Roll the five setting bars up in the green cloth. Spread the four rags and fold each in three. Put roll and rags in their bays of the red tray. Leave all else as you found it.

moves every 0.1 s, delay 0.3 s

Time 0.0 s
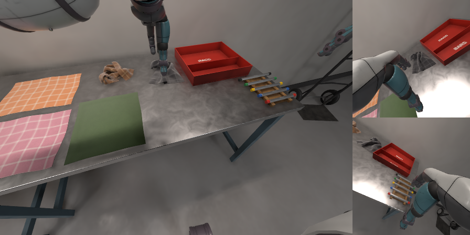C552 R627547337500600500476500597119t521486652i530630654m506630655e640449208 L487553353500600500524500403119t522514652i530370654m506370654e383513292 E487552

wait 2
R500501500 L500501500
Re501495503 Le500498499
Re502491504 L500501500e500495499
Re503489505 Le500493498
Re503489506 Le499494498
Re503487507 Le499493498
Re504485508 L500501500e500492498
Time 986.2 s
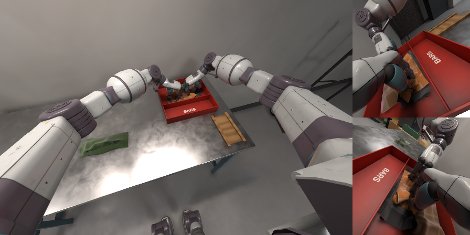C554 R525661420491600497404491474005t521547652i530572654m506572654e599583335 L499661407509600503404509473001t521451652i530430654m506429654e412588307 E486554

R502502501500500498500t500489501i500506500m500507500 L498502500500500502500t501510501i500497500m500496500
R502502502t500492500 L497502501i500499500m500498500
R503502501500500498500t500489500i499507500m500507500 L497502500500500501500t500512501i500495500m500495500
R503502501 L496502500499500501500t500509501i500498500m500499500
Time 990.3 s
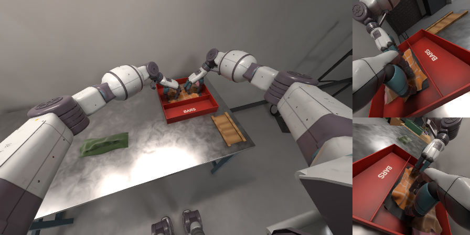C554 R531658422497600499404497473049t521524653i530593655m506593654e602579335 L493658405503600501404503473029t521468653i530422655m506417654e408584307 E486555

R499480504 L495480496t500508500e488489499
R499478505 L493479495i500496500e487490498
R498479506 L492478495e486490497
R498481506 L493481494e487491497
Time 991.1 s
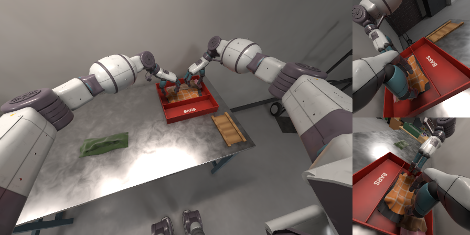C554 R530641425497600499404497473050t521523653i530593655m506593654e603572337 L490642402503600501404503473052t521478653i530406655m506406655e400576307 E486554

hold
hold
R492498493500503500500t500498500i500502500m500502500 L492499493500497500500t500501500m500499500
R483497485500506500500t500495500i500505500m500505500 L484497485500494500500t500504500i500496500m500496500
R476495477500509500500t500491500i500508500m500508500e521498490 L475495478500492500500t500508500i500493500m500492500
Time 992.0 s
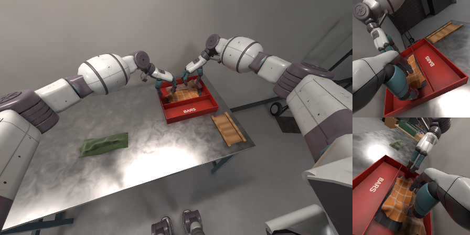C554 R526639421497600499402497479056t521520653i530596655m506596654e608571335 L485639397503600501405503468056t521480653i530404655m506404655e389573301 E486555

R459492464500516501500t500489500i500511500m500511500e513494494 L460492464499486500500t500511500i500489500m500489500
R458492463500516501500t500489500i500511500m500511500e508493497 L459492463499486500500t500511500i500489500m500489500
R458493462500515501500t500490500m500511500e503493500 L459494462499485500500t500511500i500490500m500489500
R458493462501515500500t500491500i500508500m500509500 L458493464499485500500t500509499i500492499m500491499
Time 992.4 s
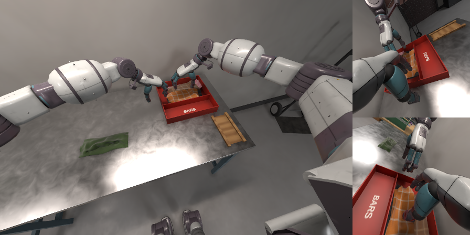C554 R512636409498600500400498497084t521506653i530610655m506610654e615569332 L471636385502600501413502451083t521494653i530390655m506390655e370569287 E486554

R458495463501515500500m500505500 L458495464499486500500e468489453
R458496463500515501500 L459496466499486501500m500497500e471489453
R458497464500515501500 L460497468499486501500e475491453
R459498464500515501500 L460499469499486500500e479493453
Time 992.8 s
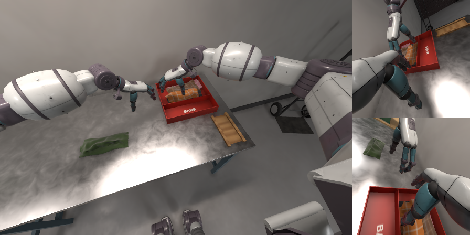C554 R493633392499600501403499522113t521491653i530624655m506625655e617566332 L451632367502600502427503432114t521510653i530375655m506375655e353565267 E486554

R459501464500515501500 L460502470499486500500e481493453
R459504464499514500500 L460504471499487500500e483493454
R458505464499514500500 L460505472499487499500e486493454
R459508464499514501500 L459508472499487499500e488493453
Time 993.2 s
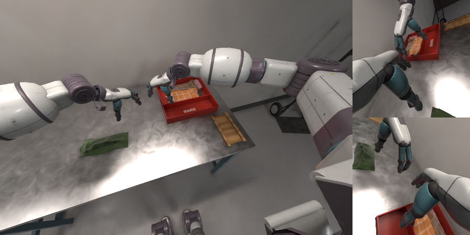C554 R475631376499600501410498543118t521489652i530627654m506627655e610567335 L434631353501600502443502418119t521511653i530373654m506372655e343561247 E486554

R459509464500514501500 L459510473499487499500e491492455
R459511464499514501500 L460512473499487499500e493492458
R458512464499514501500 L460513474499487499500e494491459
R459514464499514501500 L460514474498487499500
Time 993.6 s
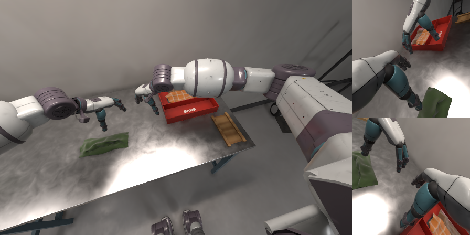C554 R458633361498600499421499561118t521489652i530627654m506627655e596575339 L417633341502600501460502408119t521511652i530373654m506372655e337558227 E486555

R459513464500513501500 L460513475499487499500
R460514465499513500500e446526494 L461514475499488499500
R462515466499512500500e447523492 L463514476499489499500
R466513470499511501500e452520491 L467512480499489499500
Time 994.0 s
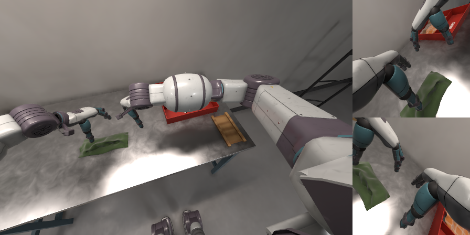C554 R441638345496600498435499576118t521489652i530627654m506627655e576587340 L401638330504600500478501402119t521511652i530373654m506372655e334554209 E486554

R471513474499510501500e459519490 L472512482499490499500
R477509480500508500500 L478509486499493499500
R483506485500505500500 L484506490500495499500
R491504491 L492504494500497500500
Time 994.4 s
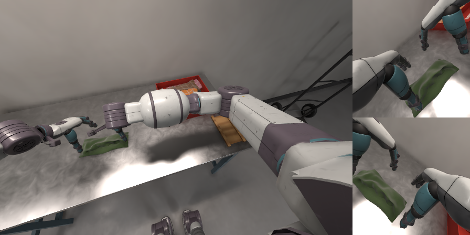C554 R425644331494600497449500586118t521489652i530627654m506627655e555598337 L385644320506600500495501400119t521511652i530373654m506372655e334550196 E486554

R497502498500501500500 L497501498
R501501501
hold
hold
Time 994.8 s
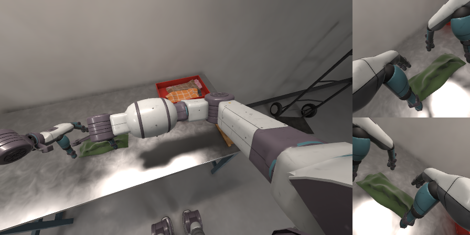C554 R418647325494600497456500590118t521489652i530627654m506627655e545602334 L378647315508600500503500400119t521511652i530373654m506372655e335548191 E486555

hold
R498504499 L502504500
R497508499 L506509501
R496513498 L509514502
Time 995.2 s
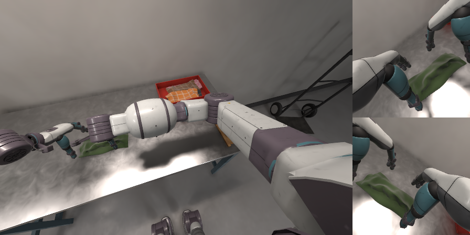C554 R418647325494600497457500590118t521489652i530627654m506627655e544602334 L378647315507600500503500400119t521511652i530373654m506372655e334548191 E486555

R495515498 L511515502
R494518498501500501500e496506496 L512517502
R494517498 L511517502501500500500
R495516498 L509516501
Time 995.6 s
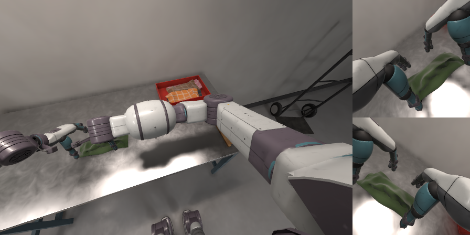C554 R417649325494600497457500590118t521489652i530627654m506627655e544604333 L380649315507600500503500400119t521511652i530373654m506372655e334549193 E486554

R497514498 L506514501
R498513499 L503512501
R498511500 L502511500
R499510500 L502510500
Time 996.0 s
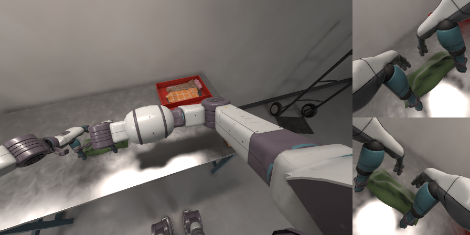C554 R414656323493600498457499590118t521489652i530627654m506627655e542607331 L384656316507600501503500400119t521511652i530373654m506372655e334553197 E486554

R500508500 L501509500
R500507500 L501507500
R499505500 L500505500
R499503500e499498501
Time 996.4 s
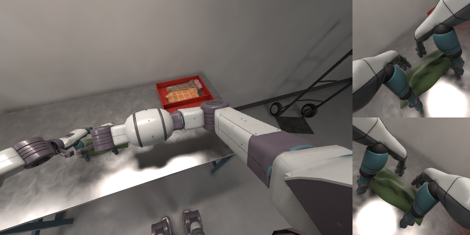C554 R413661323493600498457499590118t521489652i530627654m506627655e542609329 L386661316507600501503501400119t521511652i530373654m506372655e334556199 E486554

R500501500
hold
Lm500501500
Rt500502501i500498500m500499500 Lt500498501i500502501m500502500
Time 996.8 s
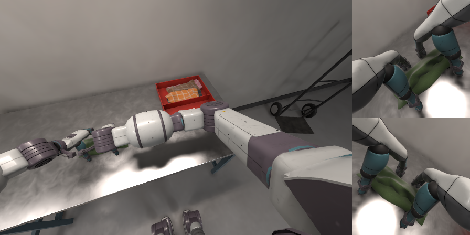C554 R413664323493600498457499590118t521489652i530627654m506627655e542610329 L386664317507600501503501400119t521511652i530373654m506372655e334557199 E486554

Rm500498500 Lm500503500
Rt500504501i500498500 Lt501496501i500504501m500502500
Rt500502500m500501500 Li500502500m500501500
Rt500505501i500497501m500499500 Lt500497501i500502501m500502501
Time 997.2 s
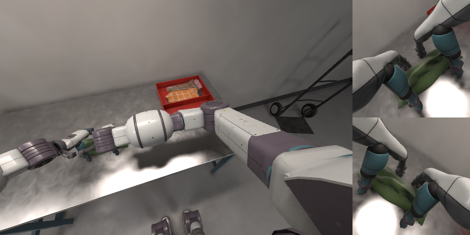C554 R413664323493600498457499590117t521489653i530626655m506627655e542609329 L386664317507600502503501400118t521511653i530374654m506372654e334557199 E486554

Rt500501500i500498500 Lt500494502i500503501m500504501
Rt500501500m500499500 Li500504501
Rt500504501i500497500m500499500 Lt500495501m500504500
Rt500499500i500501500
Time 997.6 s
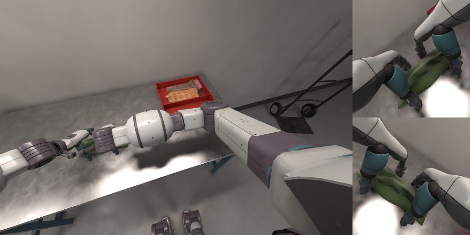C554 R413664323493600498457499590111t521494654i530623655m506626655e542609329 L386664317507600501503501400112t521507654i530376655m506373654e334557199 E486554

Rm500498500
Rt500499499i500499500 L500501500
Rt500499500i499500500m499500500 Li500501500
Rt500503500i500497500m500499500
Rt500501500i500499500
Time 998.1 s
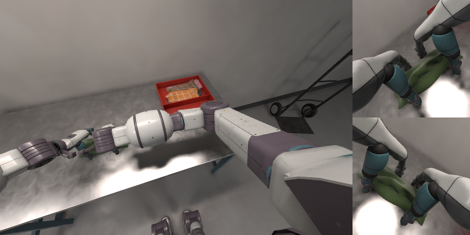C554 R413664323493600498457499590109t521494654i530622655m506624655e542609329 L386664317507600502503501400103t521501655i530380656m506376654e334557199 E486554

Rt501500500i501500500 Lt500499500
Rt500503500i500498500m500498500
Rt500501500i500499500m500497500
Rt500501500i499500500m500499500
Rt500503500i500498500m500498500 Lm500502501
Rt500500499i500499500m500498500
Rt500501500m500499500
Rt500498500m500499500 Lm500502500
Rt500499500
hold
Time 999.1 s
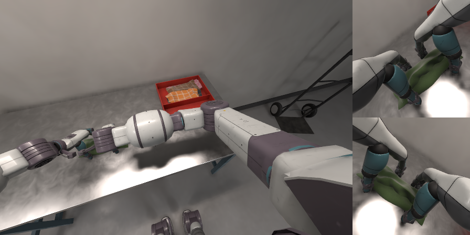C554 R413664323493600498457499590100t521498653i530618655m506620654e542609329 L386664317507600502503501400101t522500655i530381656m506376655e334557199 E486554

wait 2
Rt500501500i500499500m500498500
Ri501500500m500499500
Rt500505501i500498500m500498500
Rt500502500
Rt500502500
Rt500498499m500499500
Rt500499500
Rt500504500i500497500m500498500
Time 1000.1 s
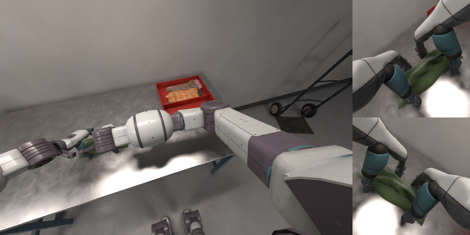C554 R413664323493600498457499590097t522500654i530617655m506617654e542609329 L386664317507600502503501400101t522500655i530381656m506376654e334557199 E486554

Rt500502500i500498500m500498500
Rt500502500i500499500m500499500
Rt500504500i500497500m500498500
Rt500502500i500498500m500497500
Ri500499500m500499500
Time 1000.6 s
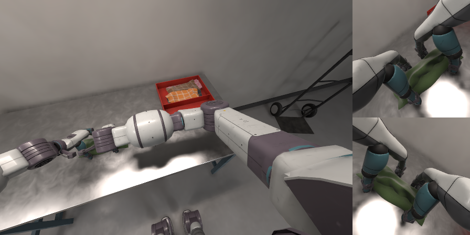C554 R413664323493600498457499590093t522502654i530615655m506616654e542609329 L386664317507600502503501400101t522500655i530381656m506376654e334557199 E486554

Rt500505500i500496500m500497500
Rt500506500i500495500
Rt500506500m500497500
Rt500506500i500494500m500497500
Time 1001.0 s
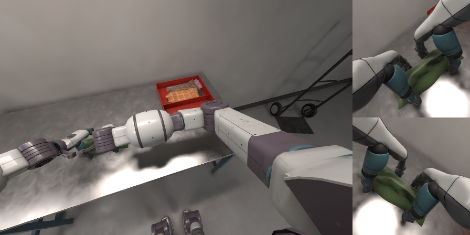C554 R413664323493600498457499590089t522504654i530614655m506614654e542609329 L386664317507600502503501400101t522500655i530381656m506376654e334557199 E486554

Rm500496500
Rt500505500i500494500
Rt500505500i500494500m500496500
Rt500506500
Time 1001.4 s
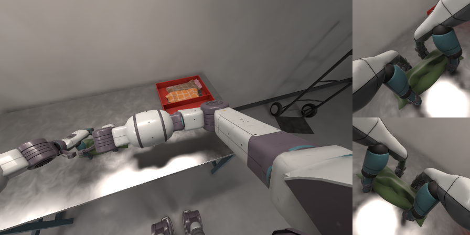C554 R413664323493600498457499590080t522510653i530611654m506610654e542609329 L386664317507600502503501400101t522500655i530381656m506376654e334557199 E486554

Ri500494501m500497500
Rt500506500i500494501
Rm500498500
Ri500494500
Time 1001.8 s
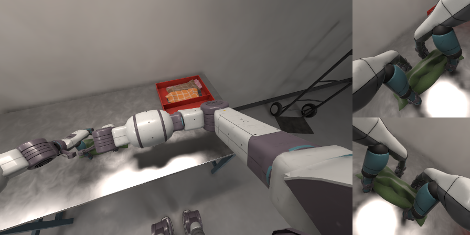C554 R413664323493600498457499590076t522511653i530609654m506606655e542609329 L386664317507600502503501400101t522500655i530381656m506376654e334557199 E486554

hold
hold
Rt500505500
Rt500503500i500496500
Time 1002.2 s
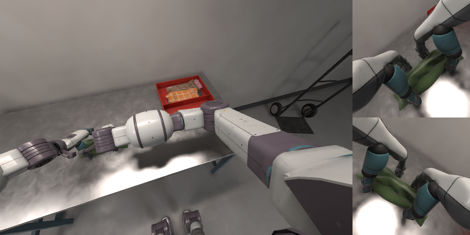C554 R413664323493600498457499590074t522512654i529608655m506605655e542609329 L386664317507600502503501400101t522500655i530381656m506376654e334557199 E486554

Ri500497500
Rt500502500
hold
Rt499502500i500498500
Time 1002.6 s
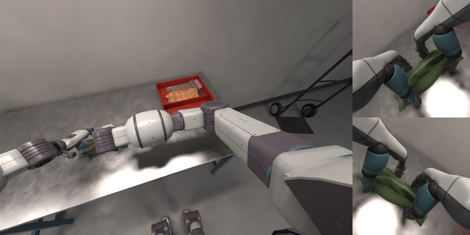C554 R413664323493600498457499590073t522512654i530607655m506605655e542609329 L386664317507600502503501400101t522500655i530381656m506376654e334557199 E486554

Rt499501500
hold
Rm500501500
hold
hold
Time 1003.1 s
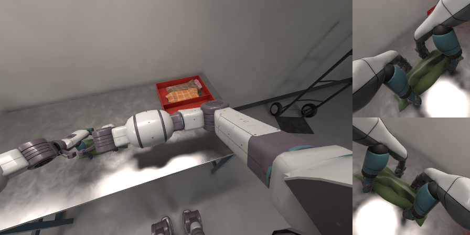C554 R413664323493600498457499590074t522511654i530607655m506605655e542609329 L386664317507600502503501400101t522500655i530381656m506376654e334557199 E486554

Rt500502500m500499500
Rt500503500i500497500
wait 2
Ri500498500
Rt500502500
Ri500499500
Rt500501500
Rm500501500
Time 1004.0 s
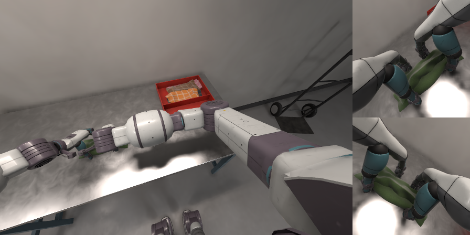C554 R413664323493600498457499590074t521511654i530606655m506604655e542609329 L386664317507600502503501400101t522500655i530381656m506376654e334557199 E486554

hold
hold
Rt500502500i500498500m500499500
Rt500503500i500497500
hold
Ri500498500
Rt500502500
hold
Rt500501500i500499500
Rm500501500
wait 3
Rt500502500i500498500m500499500
